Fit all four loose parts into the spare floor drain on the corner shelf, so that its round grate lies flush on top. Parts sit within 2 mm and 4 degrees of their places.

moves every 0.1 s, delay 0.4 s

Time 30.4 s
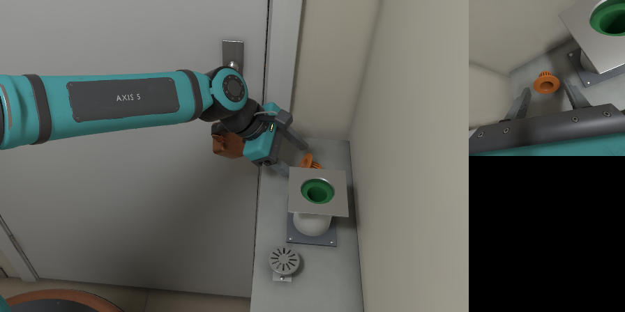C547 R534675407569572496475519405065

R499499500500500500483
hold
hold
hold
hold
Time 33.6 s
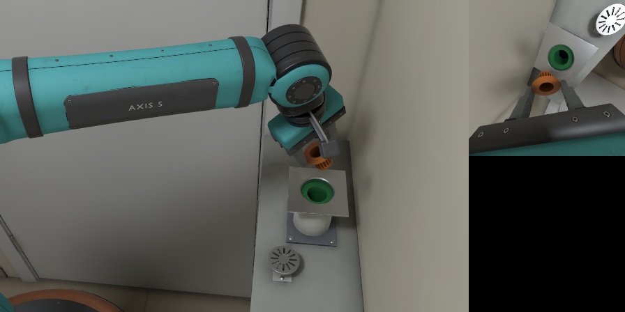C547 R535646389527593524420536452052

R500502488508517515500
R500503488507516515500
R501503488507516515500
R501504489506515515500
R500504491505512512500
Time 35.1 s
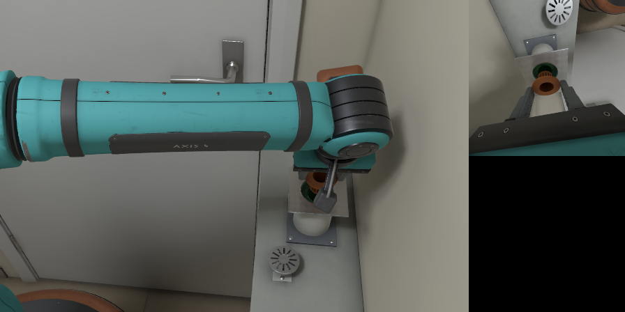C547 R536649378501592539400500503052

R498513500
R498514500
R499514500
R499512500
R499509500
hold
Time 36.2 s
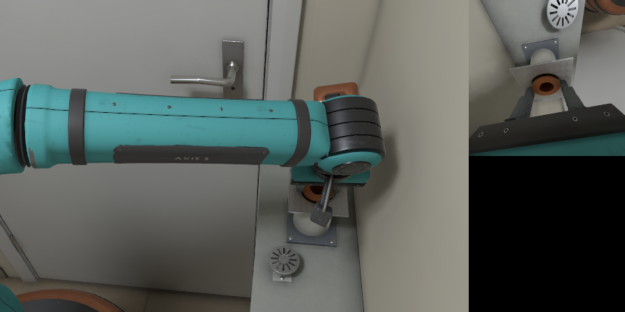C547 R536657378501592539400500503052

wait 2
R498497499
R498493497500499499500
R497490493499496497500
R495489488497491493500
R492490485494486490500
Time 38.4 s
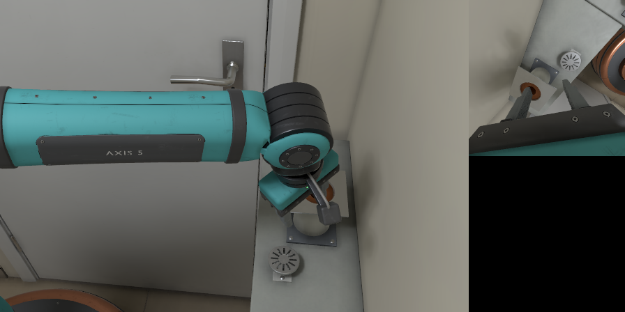C547 R528653364519596519424526440061

R492505488488480493500
R492506488487481493500
R492509488487481493500
R493512489486481494500
R494518491487481495500
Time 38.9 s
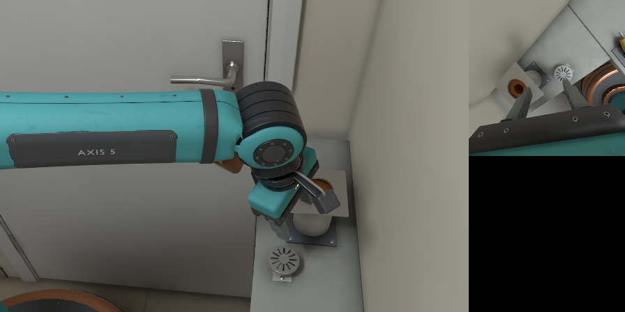C547 R525654359526596509448522418061

R496526493487482495500
R498532495490486496500
R501534498493491498500
R502529500496495499500
R502521501
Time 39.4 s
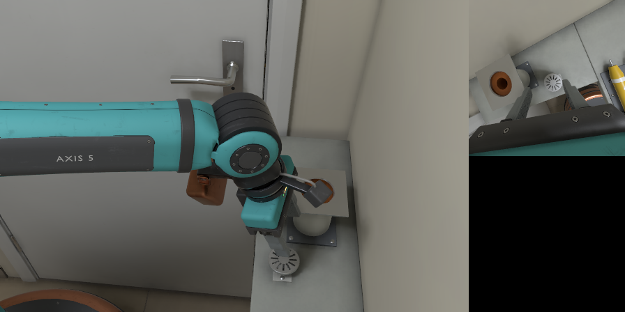C547 R522658354533594500474509404061

R500513501
hold
hold
hold
hold
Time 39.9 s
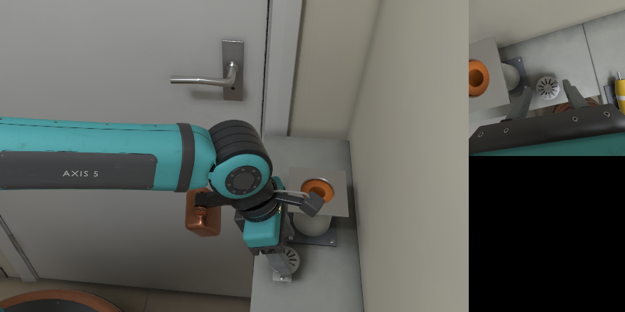C547 R522671354537593495487500401061

R499502500
R499504500
R500507500
R500507499
R499507499
R499505499
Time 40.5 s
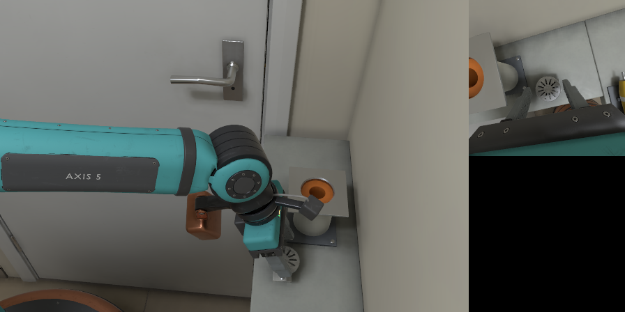C547 R522672354537593495487500401061

R499503500
hold
hold
R499499500500500500487
hold
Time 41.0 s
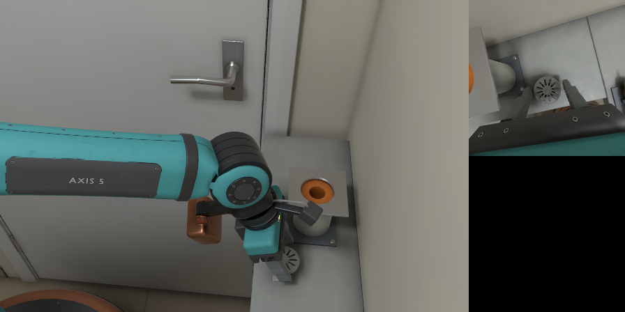C547 R523676354537593495487500401061

hold
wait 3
R499492500
R498484500
R492471501
R485461502
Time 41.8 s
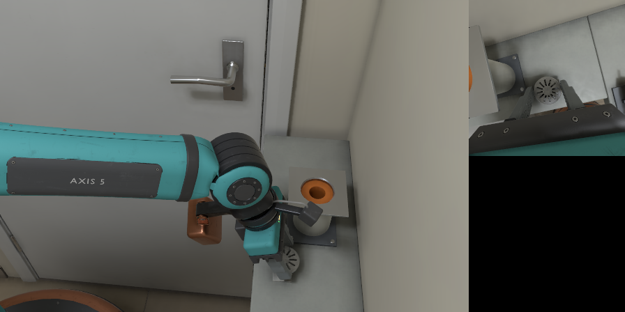C547 R523676354537593495487500401053

R479452504
R478448507
R486453516
R498463526
R514477540
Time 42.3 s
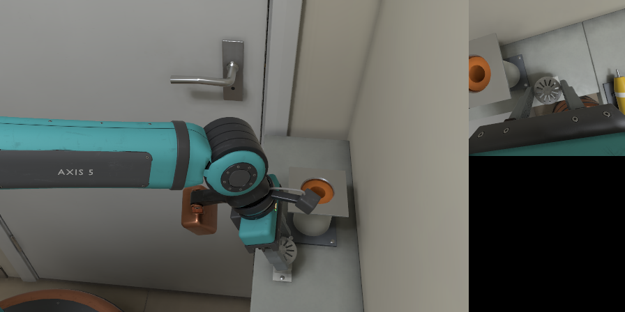C547 R520667354537593495487500401053

R527489549
R536497549
R541502543
R540505529
R536507516
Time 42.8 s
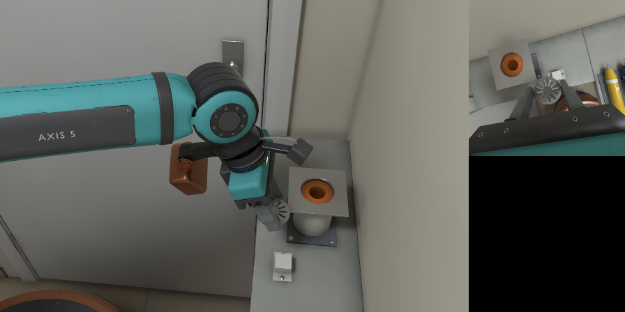C547 R518652364537593495487500401053

R527507506
R517506500
R508503499
R503501499
hold
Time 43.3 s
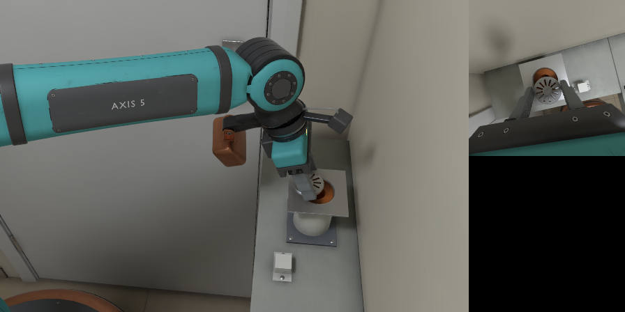C547 R534654378537593495487500401053

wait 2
R500501500
R500504500
R500506500
R499505500
R499503500
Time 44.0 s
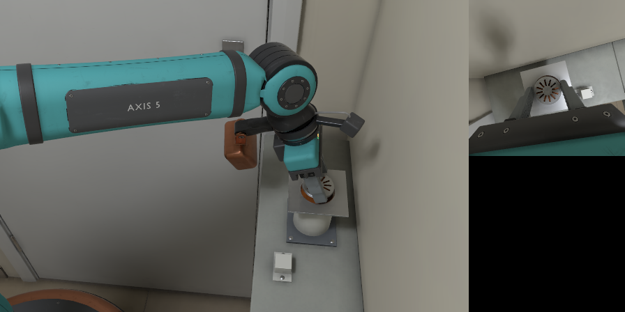C547 R537655377537593495487500401053

hold
hold
hold
hold
R499499499500500500510
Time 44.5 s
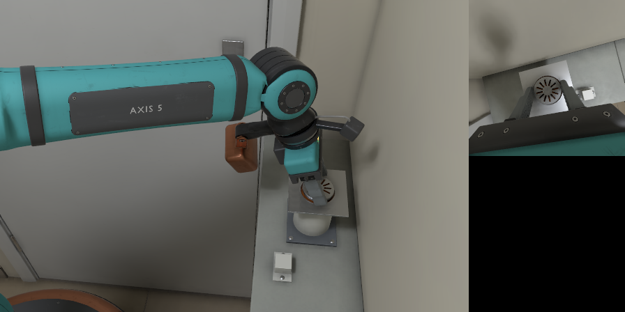C547 R537657378537593495487500401053

R499499499500500500508
hold
hold
R499496500
R499492500
R497483500500500499524
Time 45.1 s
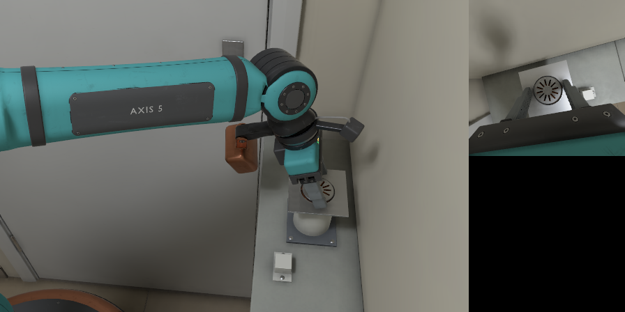C547 R537658378537593495487500401061

R494473500
R488466501
R483463502
R481466503
R481471503
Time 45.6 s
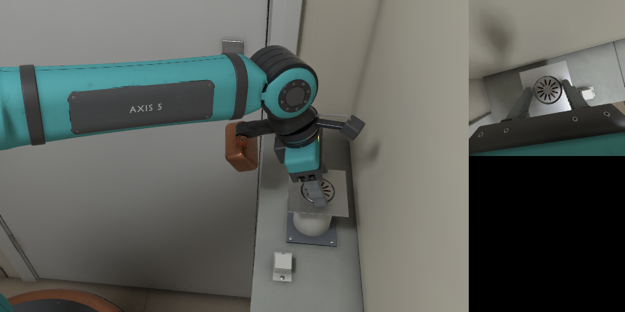C547 R537656378537593495487500401061

R484478502
R488484501
R493490500
hold
hold
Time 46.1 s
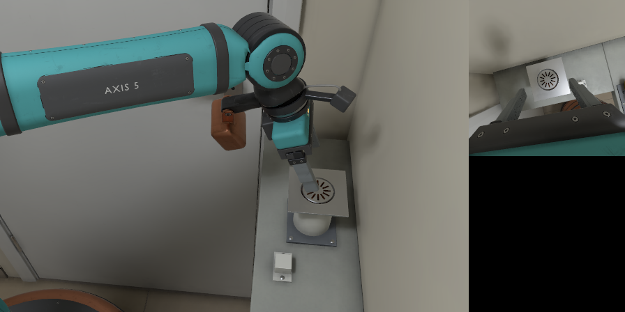C547 R532643378538593495487500401085

hold
hold
hold
hold
hold
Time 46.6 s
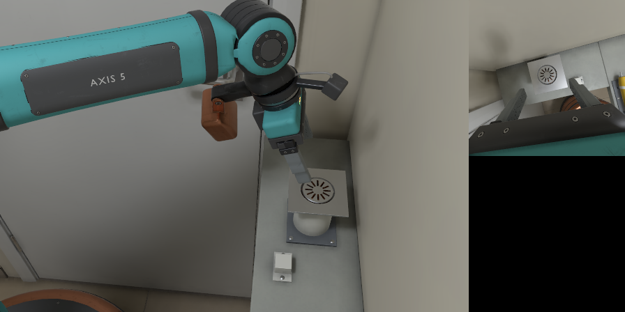C547 R529639379538593495487500401085

hold
hold
hold
hold
hold
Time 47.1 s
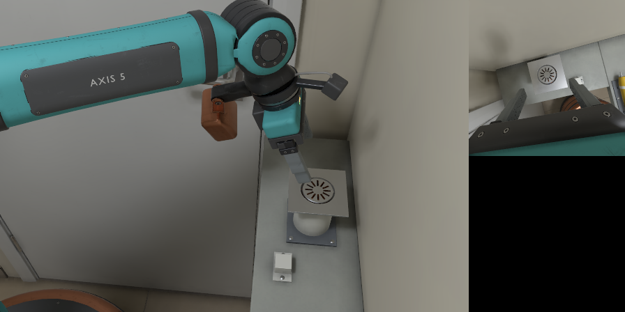C547 R529639379537593495487500401085

hold
hold
hold
hold
hold
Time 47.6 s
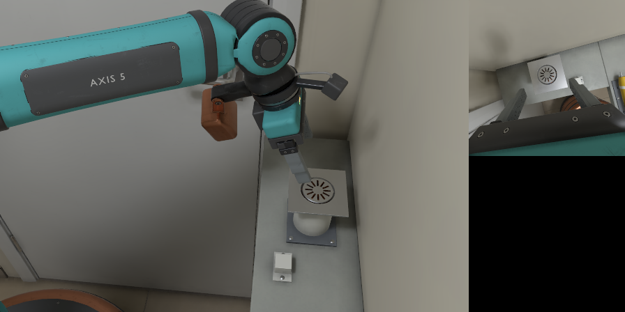C547 R529639379537593495487500401085

done
